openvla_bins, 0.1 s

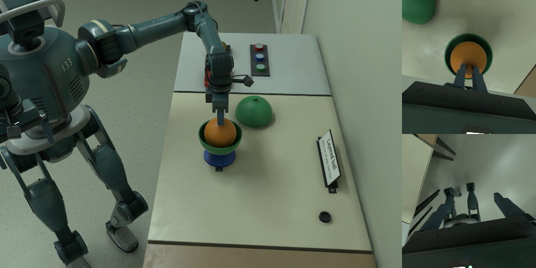R -417 40 966, 2 71 71, -75 48 -46, 110. L 62 -48 1276, 4 72 70, -5 70 -72, 16. Base. Camera 1039, -2 -71 -70

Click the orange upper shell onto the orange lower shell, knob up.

128 128 128 128 128 128 255 128 126 126 128 128 128 0 128 128 128
